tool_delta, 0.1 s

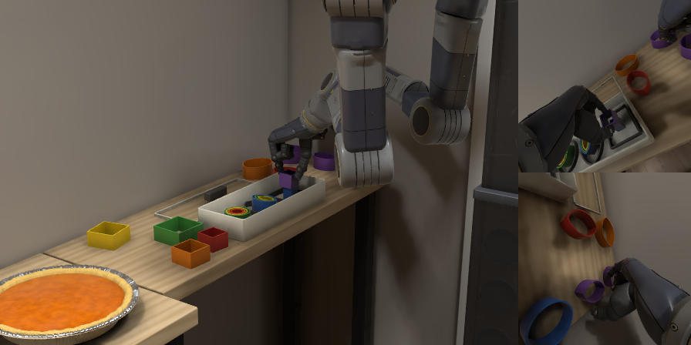R 154 559 1935, 12 90 42, -99 11 4, 40, tips 15 9 125, 15 84 125, 6 43 74, -10 40 66, -22 39 59. L 61 542 1692, -7 100 6, 80 9 -59, 15, tips 15 -26 124, 15 -66 125, 7 -45 63, -10 -43 56, -22 -42 51. Base. Camera 611, 0 31 95, 100 1 0

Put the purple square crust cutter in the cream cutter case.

R504500507500500500499t500499500i500500500m500500500r500500500l500500500 L500501510500500500485t501488497i502511497m500500501r500500500l500500500 B500500500
